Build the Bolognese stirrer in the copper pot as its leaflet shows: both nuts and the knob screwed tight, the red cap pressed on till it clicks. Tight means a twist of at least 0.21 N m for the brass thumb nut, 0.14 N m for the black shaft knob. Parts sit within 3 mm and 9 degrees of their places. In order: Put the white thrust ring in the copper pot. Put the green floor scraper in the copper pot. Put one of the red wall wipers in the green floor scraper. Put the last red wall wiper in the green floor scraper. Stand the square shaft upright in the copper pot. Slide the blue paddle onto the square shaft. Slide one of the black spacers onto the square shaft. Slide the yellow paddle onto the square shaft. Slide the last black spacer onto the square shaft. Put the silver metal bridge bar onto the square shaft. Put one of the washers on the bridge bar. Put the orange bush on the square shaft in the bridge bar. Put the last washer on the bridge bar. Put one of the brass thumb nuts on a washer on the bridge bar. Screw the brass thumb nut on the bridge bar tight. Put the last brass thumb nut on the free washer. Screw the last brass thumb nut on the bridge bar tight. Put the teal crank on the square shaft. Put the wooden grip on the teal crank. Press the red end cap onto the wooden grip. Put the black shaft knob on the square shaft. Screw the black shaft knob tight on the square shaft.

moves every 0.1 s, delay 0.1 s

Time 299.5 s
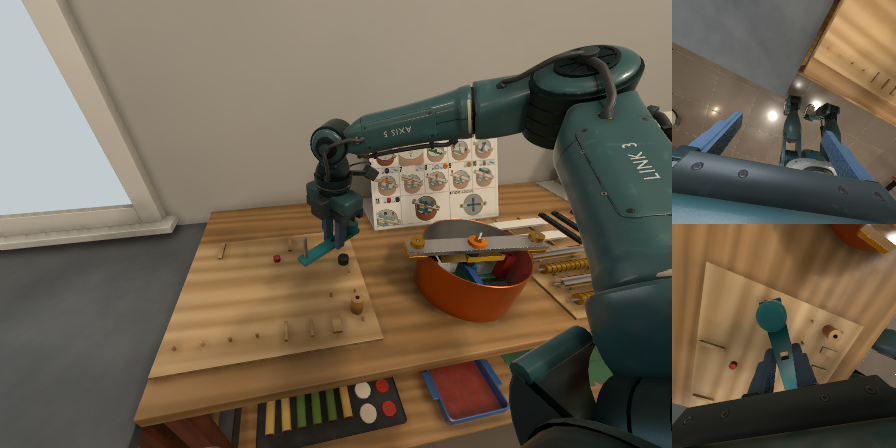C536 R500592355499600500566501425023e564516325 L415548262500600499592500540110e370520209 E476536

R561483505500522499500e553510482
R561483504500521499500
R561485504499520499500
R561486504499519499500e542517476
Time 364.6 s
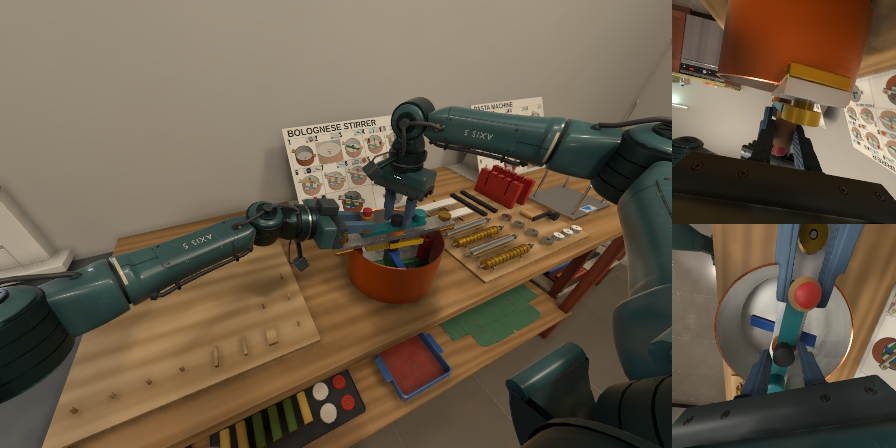C536 R532586365500600500423500564035e591533319 L517582359589526537461500592024e420559281 E476536

R500500500500465500500
R500500500500486500500
hold
R500500500500503500500
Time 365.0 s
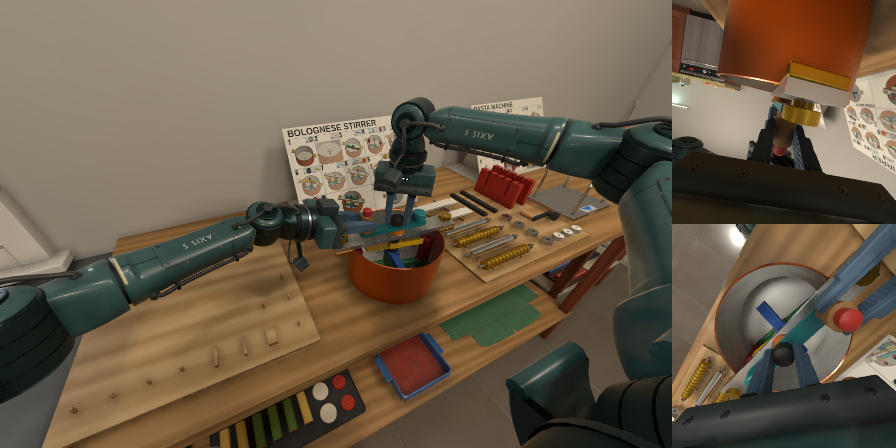C536 R532586365500600500403500526027e591533318 L517582359589526538461500592024e420560281 E476536

R500500500500515500500
R500500500500527500500
R500500500500534500500
R500500500500534500500
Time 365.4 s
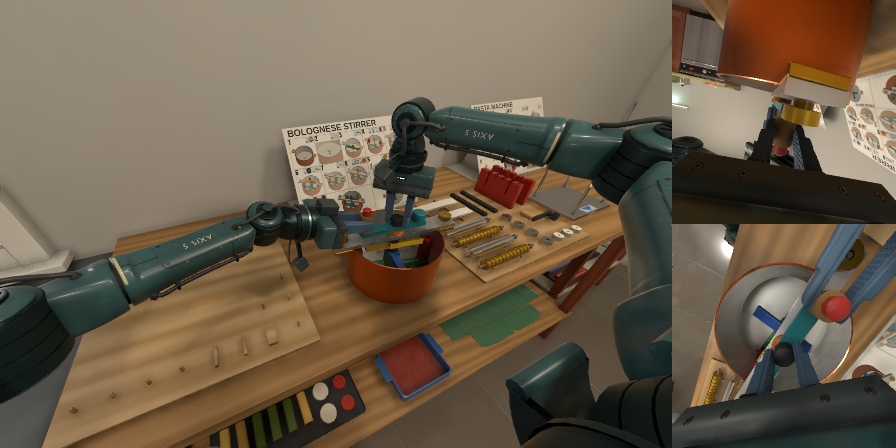C536 R532586365500600500414500550026e591533318 L517582359589526538461500592024e420560281 E476536

R500500500500529500500
R500500500500523500500
R500500500500520500500
R500500500500519500500
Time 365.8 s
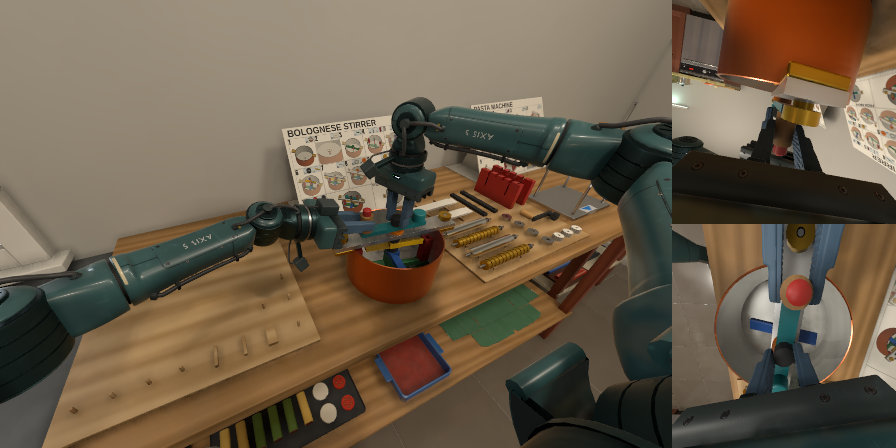C536 R532586365500600500440500580026e591533318 L517582359589526538461500592024e420559281 E476536

R500500500500519500500e499496500
R500500500500519500500
R500500500500519500500
R500500500500518500500
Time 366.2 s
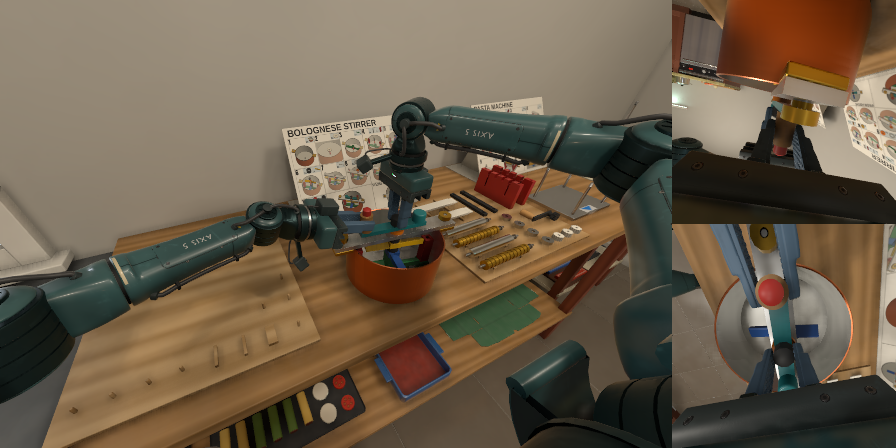C536 R532586365500600500464500593026e591532318 L516582360589525538461500592024e420560281 E476536

R500500500500515500500
R500500500500497500500 L500500500500500500500
hold
hold
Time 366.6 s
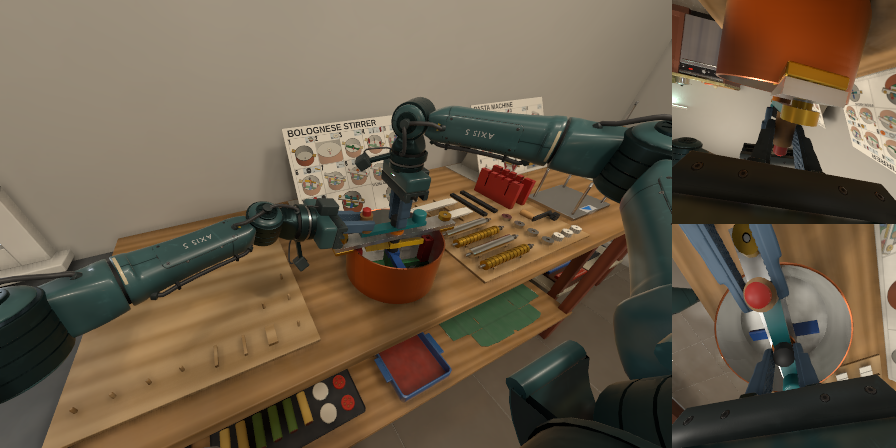C536 R532586365500600500471500596026e591533318 L516582360589526538461500592024e420560281 E476536

hold
hold
R500500500500506500500
R500500500500512500500
R500500500500510500500
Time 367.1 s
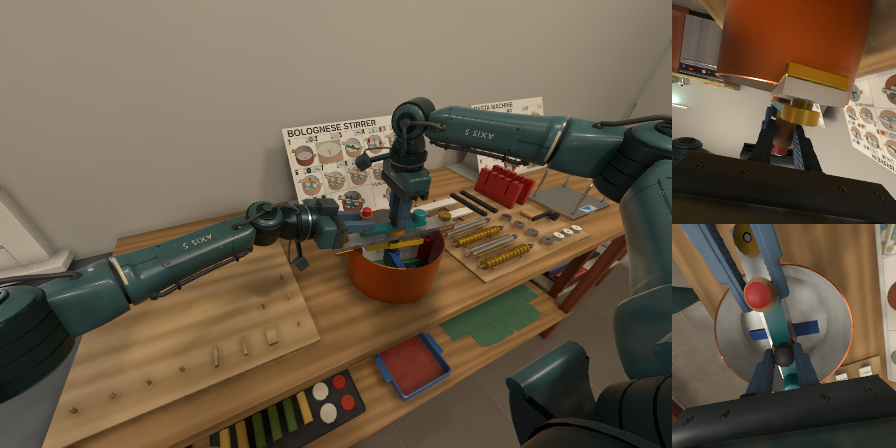C536 R532586365500600500476500597026e591533318 L516582360589525538461500592024e420560281 E476536

hold
hold
L501500498500501500520
hold
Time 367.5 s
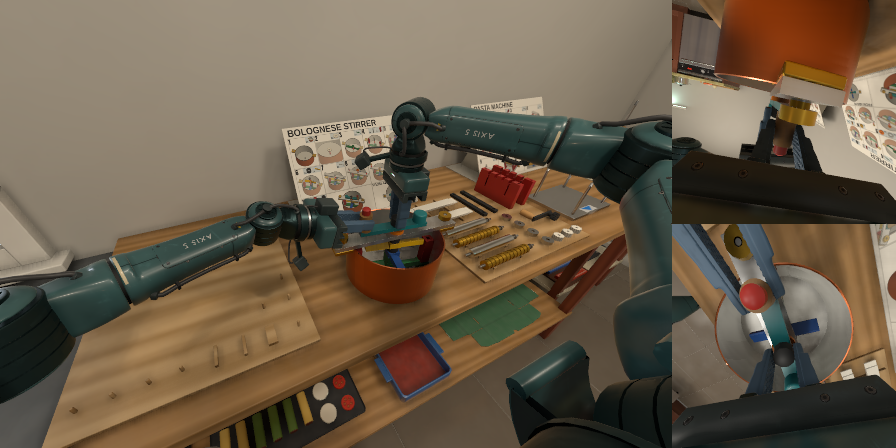C536 R532586365500600500481500598026e591533318 L516582360589525538461500592025e420560281 E476536

hold
hold
L498500500
L492497497
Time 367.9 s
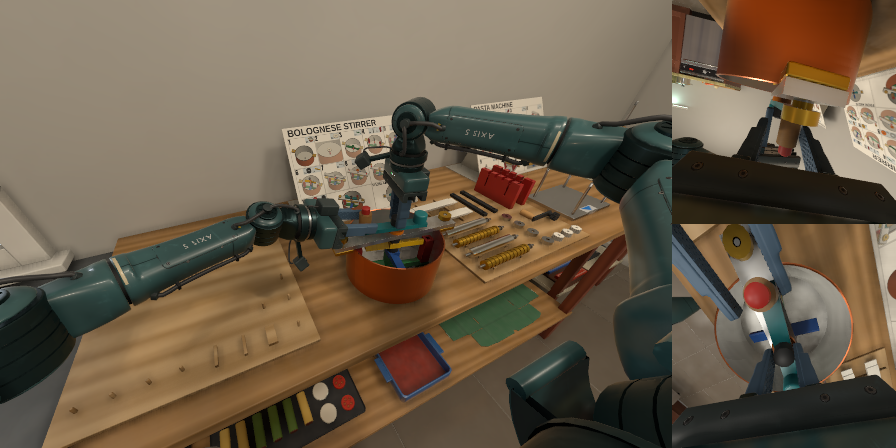C536 R532586365500600500482500598026e591533318 L516582359589525538461500592044e420560281 E476536

L485494494
L476491490
L469488487
L464486484
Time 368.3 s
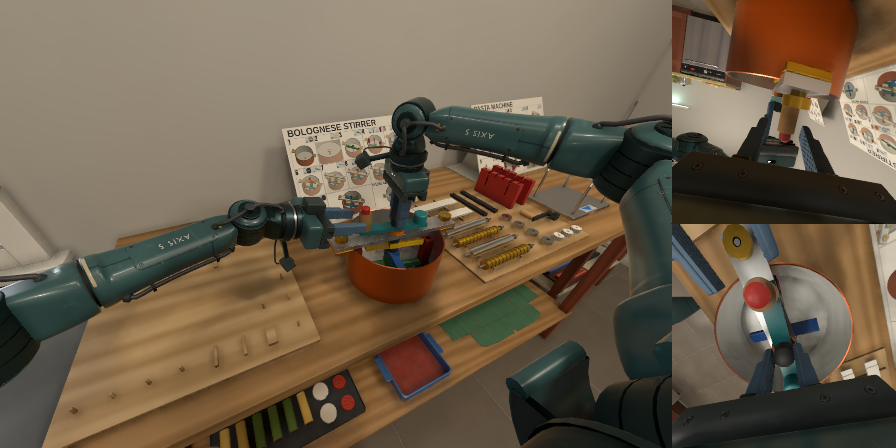C536 R532586365500600500482500598026e591533318 L509579356589526538461500592044e414558279 E476536

L463486484
L467488486
L472490488
L479492491
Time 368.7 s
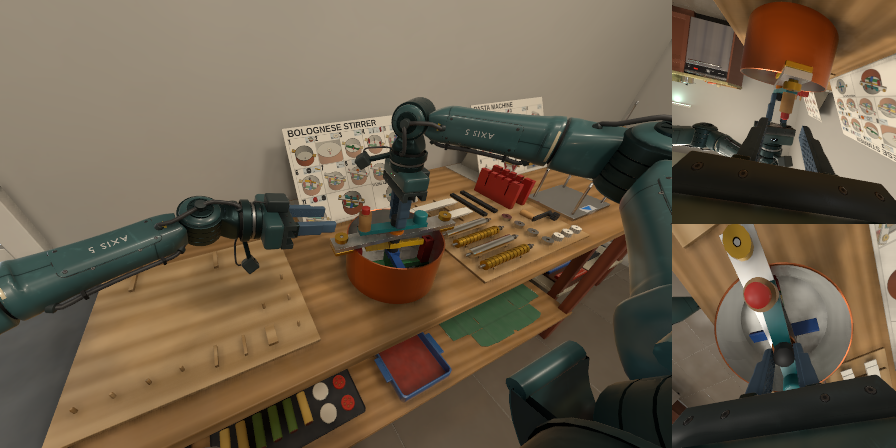C536 R532586365500600500482500598026e591533318 L494574350589526538461500592044e400554272 E476536

L484494493
L492497496
L497499499
hold
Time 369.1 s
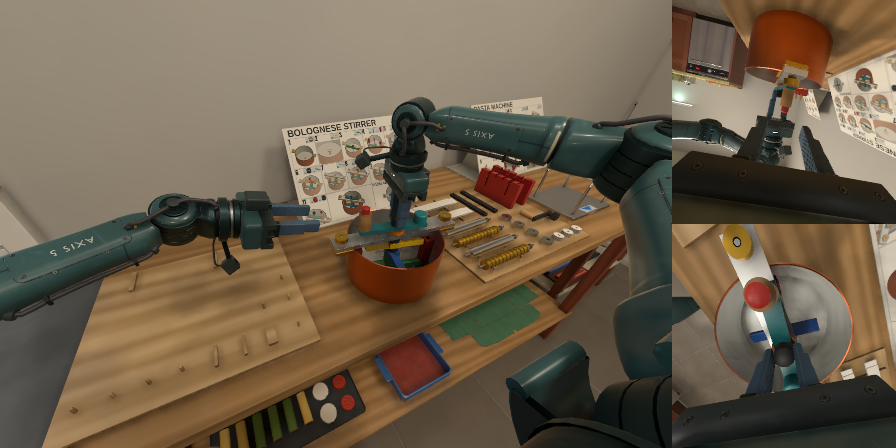C536 R532586365500600500482500598026e591533318 L488572348589526538461500592044e394553268 E476536

hold
R500500500500507500500
R500500500500516500500
R500500500500526500500
R500500500500534500500
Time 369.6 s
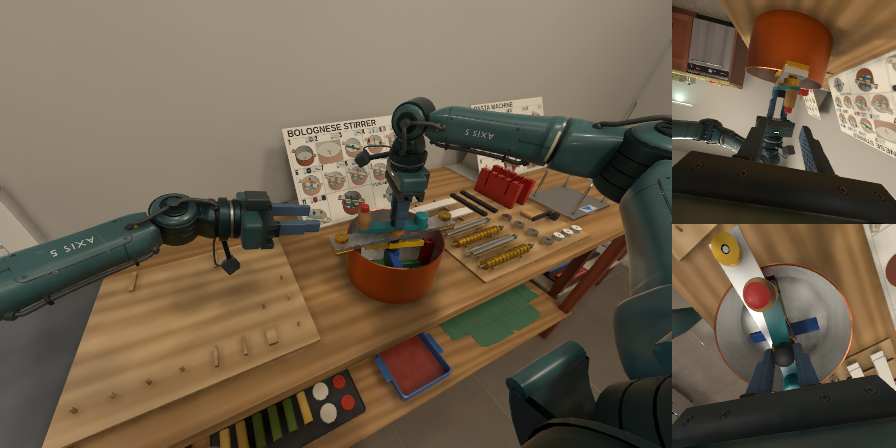C536 R532586365500600500497500600026e591533318 L489572348589525538461500592044e394553268 E476536

R500500500500542499500e500496499
R500500500500548499500
R500500500501551500500
R500500500501552500500
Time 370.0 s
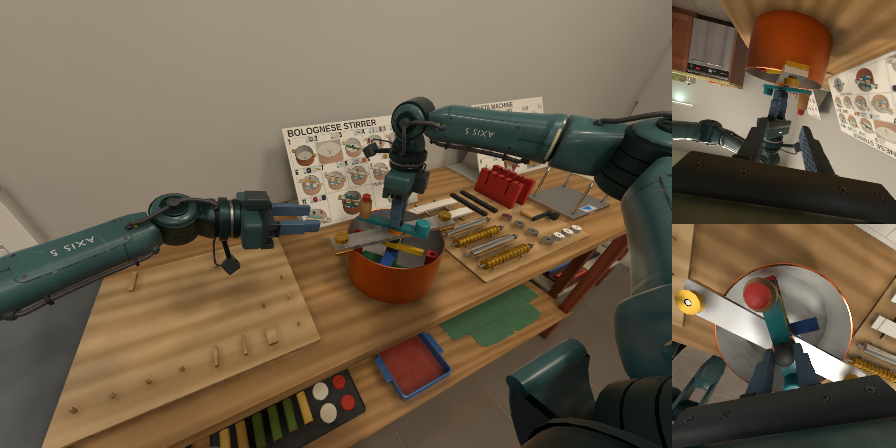C536 R532586365500600500557500582026e591532318 L489572348589525538461500592044e394553268 E476536

R500500500500553500500
R500500500500553500500e499496500
R500500500500553499500
R500499500500553499500
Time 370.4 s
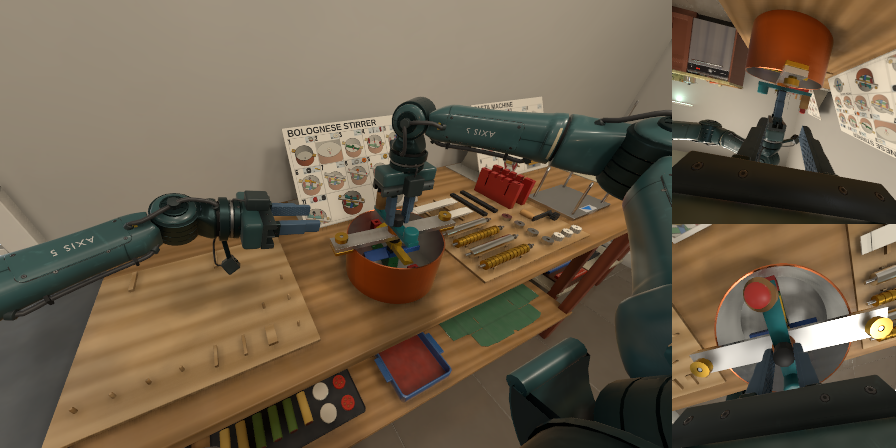C536 R532586365500600500598500520026e591531318 L489572348589525538461500592044e394553268 E476536

R500500500500551500500
R500500500501547500500
R500500500501543499500e499496500
R500499501500539499500
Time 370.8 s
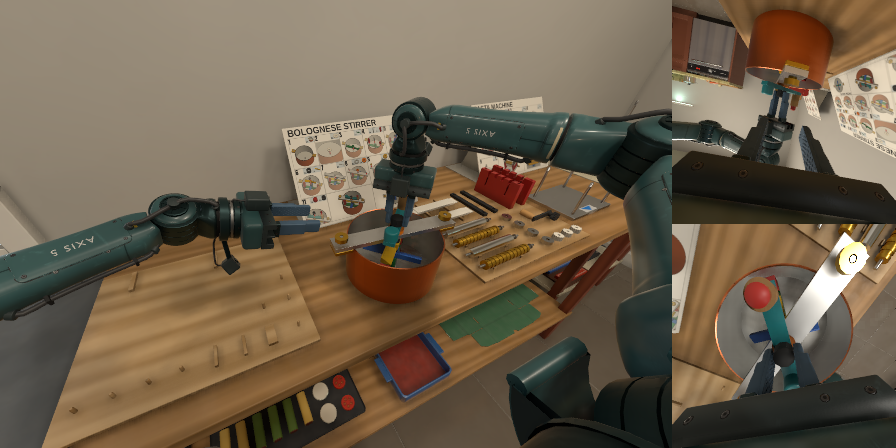C536 R532586365500600500587500451026e591531318 L489572348589525538461500592044e394553268 E476536

R500500501500534500500
R500500500500529500500
R500500500500524500500
R500500500500520500500
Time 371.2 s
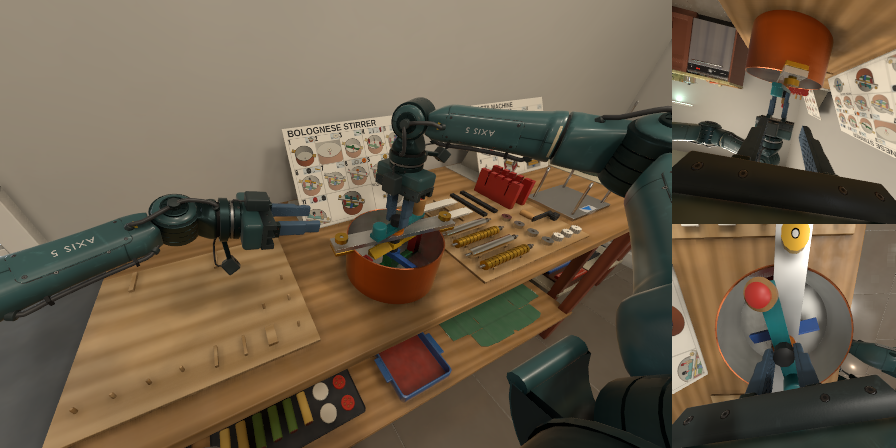C536 R532586365500600500555500416026e591530318 L489572348589525538461500592044e394553268 E476536

R500500500500516500500
R500499500500512499500
R500499500500509499500
R500500500500507500500
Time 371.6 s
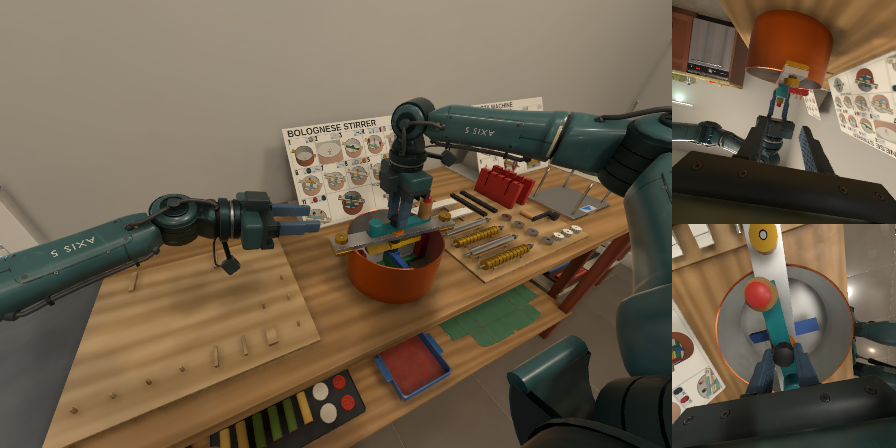C536 R532586365500600500536500407026e591530318 L489572348589525538461500592044e394553268 E476536

R500500500500505500500
R500500500500503500500
hold
hold
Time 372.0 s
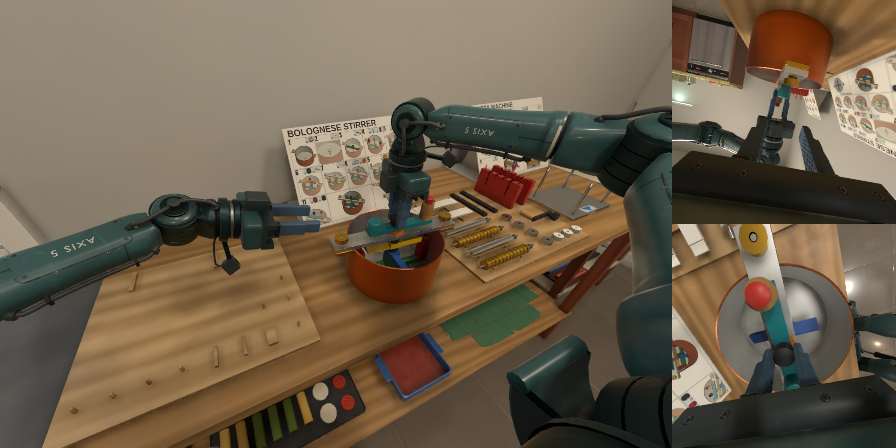C536 R532586365500600500529500404026e591530318 L489572348589525538461500592044e394553268 E476536

R500500500500500500515
R500500500500500500511
hold
hold
